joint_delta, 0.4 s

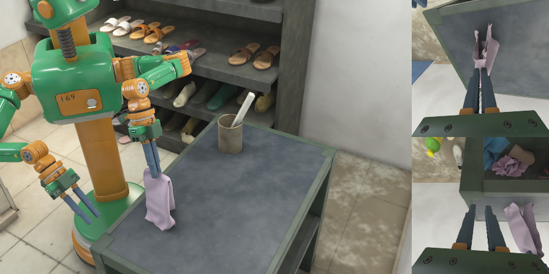R joints 66 30 -67 95 55 -57 23, 503 -1 57, 54 49 -68, -64 77 5, 18. L joints 116 41 -102 91 87 -81 92, 485 189 151, 45 6 -89, -62 74 -26, 3. Torso joints 547. Camera 1278 155 877, -77 17 -62, 25 97 -4

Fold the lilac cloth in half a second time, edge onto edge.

R500499500499499500500500 L504638494636474503507497
